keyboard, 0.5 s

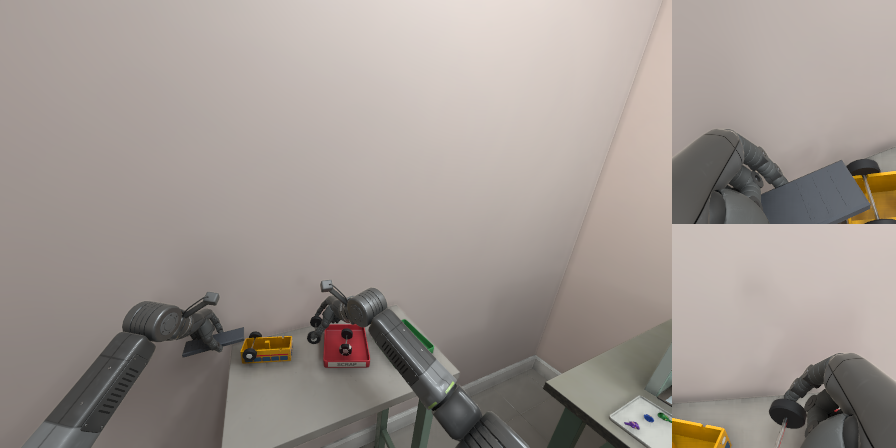R -54 483 542, -61 79 1, 2 0 100, 47, tips 15 5 124, 14 89 125, 6 45 63, -10 43 56, -22 42 51. L -320 499 497, 34 93 14, 37 0 -93, 25, tips 15 -20 124, 15 -75 126, 6 -45 62, -10 -43 56, -22 -41 51. Base. Camera 1393, 0 30 95, 100 -1 0

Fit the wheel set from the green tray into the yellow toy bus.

R> a86 f9 s7 q5 x15 L> x15
